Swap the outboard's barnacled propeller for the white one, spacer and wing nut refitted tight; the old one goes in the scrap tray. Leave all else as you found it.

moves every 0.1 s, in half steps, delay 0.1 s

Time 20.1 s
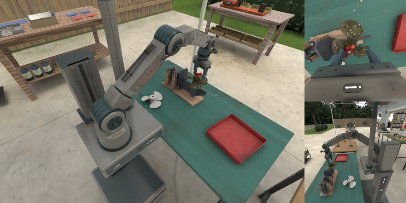C545 R572654458501600500549500413070e513563399

R520500444
R550500464
R569500498
R563500536e535568534
R539500560e522570546
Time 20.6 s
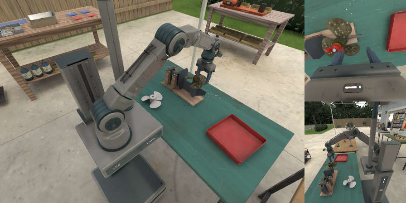C545 R581653451500600500549500413070e519568398

R495498563e500540541
R459498547e481498523
R433498512e463452498
R427498476e458428476
R452498445502500501500e469432462
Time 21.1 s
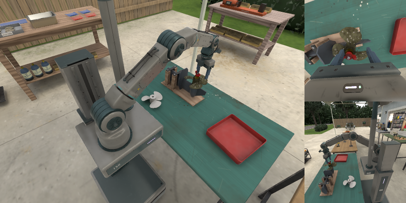C545 R576653461500600500549500413070e514566401

R488498433
R533500447
R560500474
R569498513
R558498545
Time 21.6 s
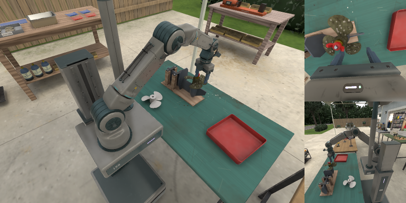C545 R579653450500600501549501413070e517566397

R523498563
R483500561
R445498532
R426498499
R436498461
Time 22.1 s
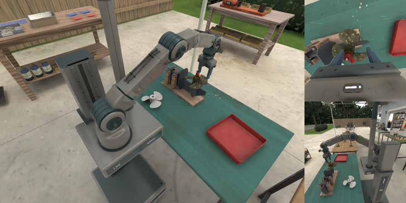C545 R578653461500600500549500413070e516568402

R461498440e471438463
R507500438
R542498455
R569500489
R572500526
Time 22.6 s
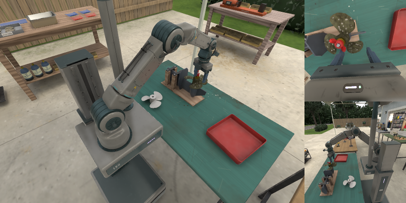C545 R576652450500600501549501413070e516563396

R544500554
R508500566
R465498549
R437498523
R429498483
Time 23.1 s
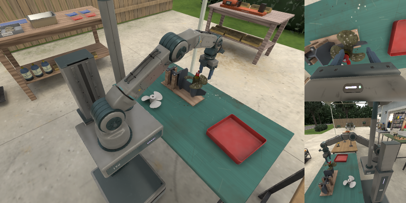C545 R580653461500600500549501413070e517570402

R440498453e459428469
R478498435
R520498441
R557500469
R573498503
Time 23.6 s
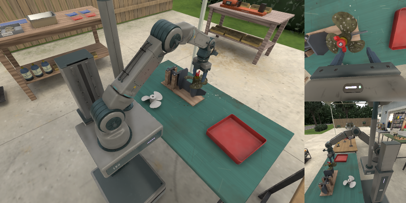C545 R574652450500600501549501413070e514561395

R561500540
R533500561
R490498559
R454498540
R432498504
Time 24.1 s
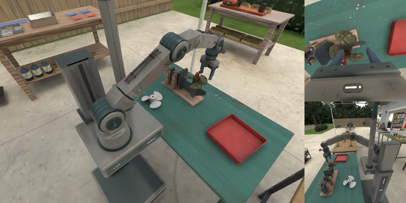C545 R582652461499600500549501413070e518572403

R432498470
R456498443
R491498436e484458466
R535500454
R564500482
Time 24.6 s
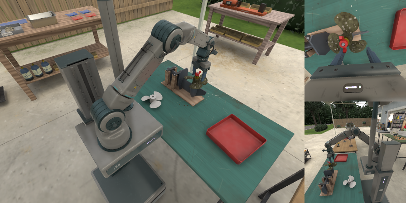C545 R572652451500600501549501413070e513560396

R569502520
R554500547
R517500561
R484500554
R462498534
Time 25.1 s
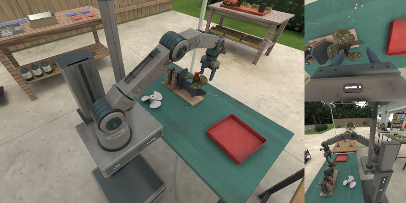C545 R584652459499600500549501413070e519574402

R461498512
R478498505
R492500509
R495500519
R485500521
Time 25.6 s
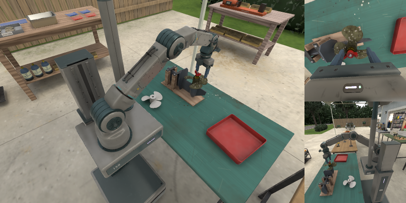C545 R578652463500600501549501413070e517572404

R478498511
R476500498
R482500490
R488500493
hold
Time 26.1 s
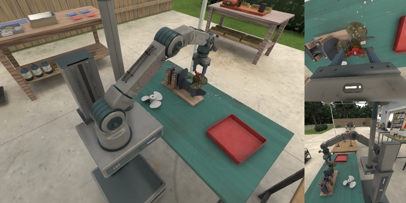C545 R573652465500600500549501413070e514568403

hold
R500500500
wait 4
R499500502
hold
hold
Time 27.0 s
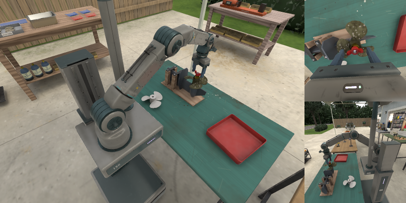C545 R573652465500600500549501413070e514568403

hold
R498498499500500500460
R498498499500500500460
R500500500500500500460
R500500500500500500490
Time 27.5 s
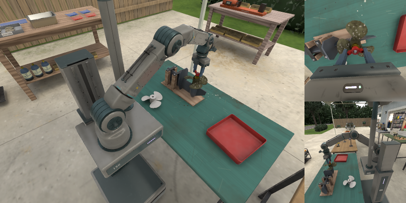C545 R573652465500600500549501413048e514568403

R500498500500500500490
R498494499498500499490
R500490497
R500490497
hold
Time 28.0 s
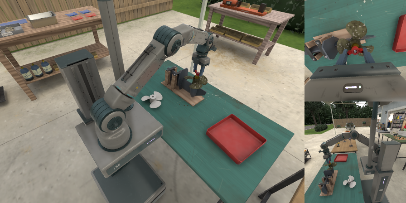C545 R573651464500600500549500413048e514568403

hold
R498500499
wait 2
R498500499500500500507
hold
R498490499
R498470499
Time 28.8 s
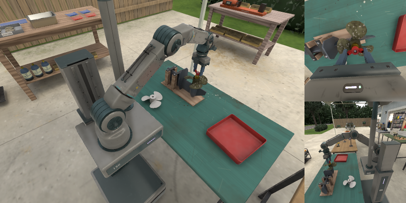C545 R573651464500600500549500413049e514567403

R498454496
R495448491500500500504e485478493
R484458472500502500500e477460481
R468468445500506500500e466436459
R455494419500510500500e462426445
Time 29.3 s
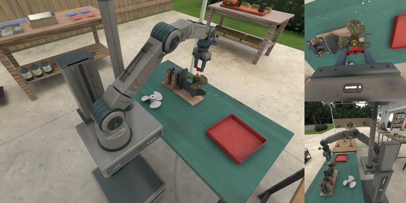C545 R571641461500600500548500412049e509558398

R453526409500512500500e464434447
R455556413499514502500e472454456
R458574422499514502500e481472469
R460586429500514500500e492486481
R465594435500514500500e502496491
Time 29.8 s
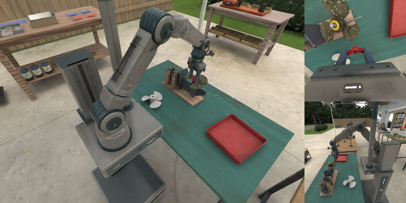C545 R559651440500600500538500407049e502547388

R469598443500514500500e511506499
R472602449500514500500e519516508
R474604453500514500500e525526513
R476606454500514500500e532534518
R478608461500514500500e536542522
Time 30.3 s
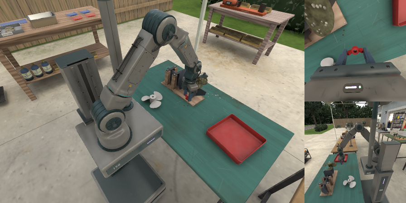C545 R551677426500600500526500403049e508552390

R481610464500514500500e541552526
R486602473500510500500e540556527
R491584485e534552525
R495562493e525542520
R500542497e517532514
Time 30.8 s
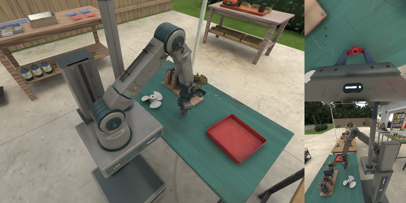C545 R547702419500600500518500402049e517565397

R500524500
R500510500
hold
hold
R497508500500500500521
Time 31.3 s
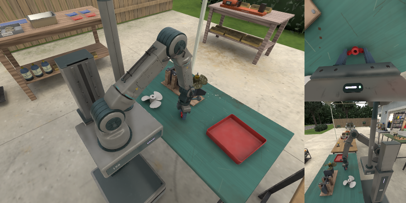C545 R548706419501600500518500402049e518567397

hold
hold
hold
R500490500
R500478500
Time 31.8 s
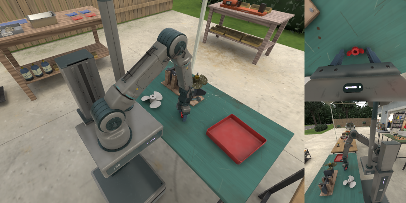C545 R547706419501600500518500402070e518567398

R502458501
R502434501501500498500
R503414505502496494500
R507400511503492487500
R512394520504490480500e426430486
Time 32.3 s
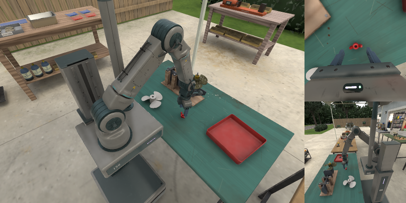C545 R548689420505600501520500402070e509555392

R518394528505490478500e424436489
R524398537505490478500
R529402547506490477500
R532406555506490477500
R535414565508488478500
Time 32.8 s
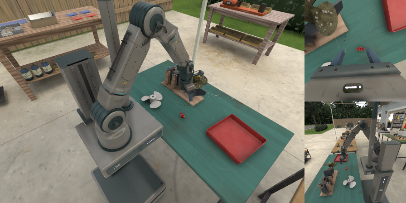C545 R555663430525597507529500404070e492542389

R541422573508488478500
R545432581508490478500
R547444588509490479500
R547458593509488479500e497520539
R549480592508490481500
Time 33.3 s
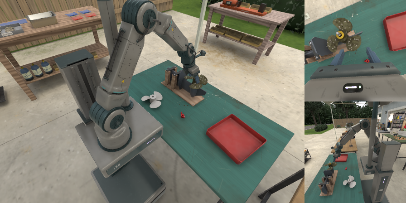C545 R566647451541590517539500408070e489543394

R544500588507492482500
R535524565505494488500
R519542536505496494500
R508550512
R503544503501500498500
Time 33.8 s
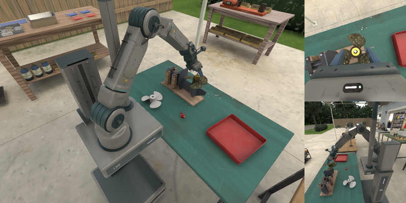C545 R574654465548585523543500410070e493551405

R500530500
hold
hold
hold
hold
R500500500500500500460
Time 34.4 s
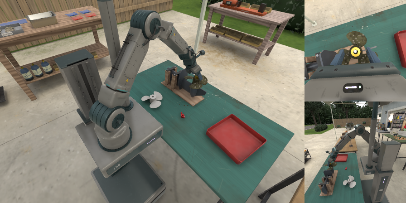C545 R574657465548585522543500410070e493553406

R500500500500500500460
R500500500500500500474
hold
R498490499
R497474500
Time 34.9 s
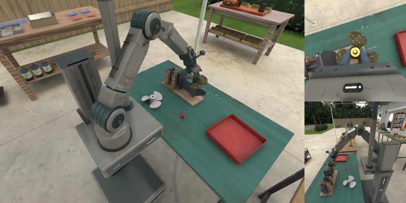C545 R574657465548585522543500409029e493553406

R497454500500500500496
R497440500
R502434494e486472473
R505438481502502501500
R514456455500506500500
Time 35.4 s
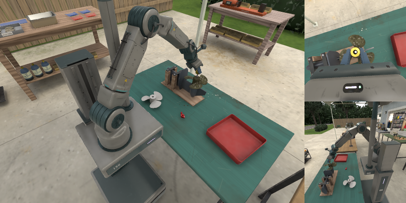C545 R574645465548585522543500410029e491547400

R525482422500512500500
R530510403500516500500
R531532396500518500500
R529548402500520500500
R527562411500520500500
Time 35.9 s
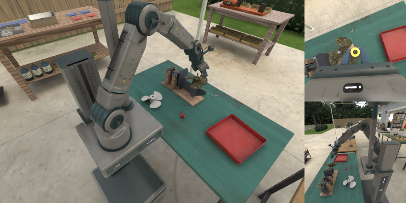C545 R580645444550585517532500405029e492544393

R526574418500520500500
R523584425500520500500
R519590436500520500500
R514596445498520499500
R513600453498520499500
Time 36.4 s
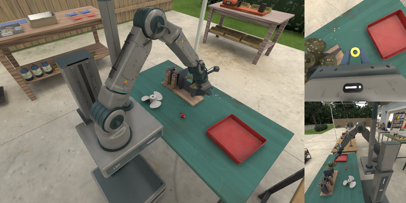C545 R586665424552585508514500401029e499552401

R511604462500520500500
R510606469500520500500
R506608477500518500500
R503602487500514500500
R501588493
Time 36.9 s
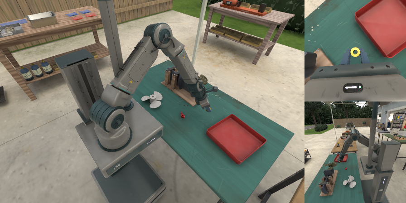C545 R588693416553585498497500400029e506573416

R500566497
R498544499
R498524499
hold
hold
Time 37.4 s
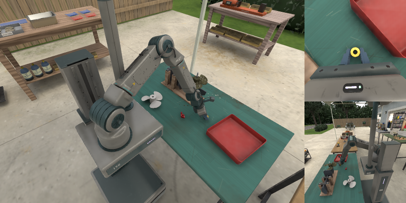C545 R588705415553585497495500400029e509582420

hold
R500502500500500500540
R500502500500500500540
R500500500500500500523
hold
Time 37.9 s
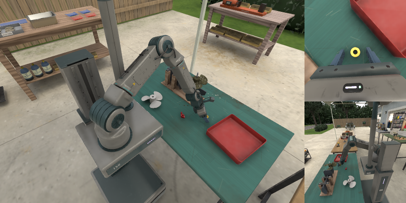C545 R588706415553585497495500400070e509582420

hold
R500486500
R500470500
R499442502500502500500
R496422502500502503500
R495404506501504508500
